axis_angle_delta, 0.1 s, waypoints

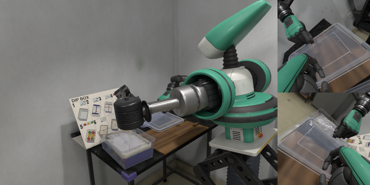R 421 16 922, 0 4 -100, 5 100 4, 3, tips 18 33 106, 19 58 108, 6 45 63, -10 43 56, -22 41 51. L 430 201 918, -1 -3 -100, 4 100 -3, 3, tips 18 -33 107, 18 -58 108, 7 -45 63, -10 -43 56, -22 -42 50. Base. Camera -325 865 1341, 74 -63 -24, -66 -75 -5

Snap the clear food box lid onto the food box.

right position: -0.6 7.6 0.0; rotation: -0.28 -0.12 0.95 2.7; gripper: 0.0; thumb: 0.0 0.7 -0.4; index: 0.1 -0.7 -0.4; middle: 0.0 -0.1 0.0; ring: 0.0 -0.1 0.0; little: 0.0 0.0 0.0
left position: 0.1 7.0 0.1; rotation: 0.31 -0.15 0.94 2.6; gripper: 0.0; thumb: 0.0 -0.8 -0.4; index: 0.1 0.7 -0.4; middle: 0.0 0.1 0.1; ring: 0.0 0.0 0.0; little: 0.1 0.1 0.1
base: 0.0 0.0 0.0
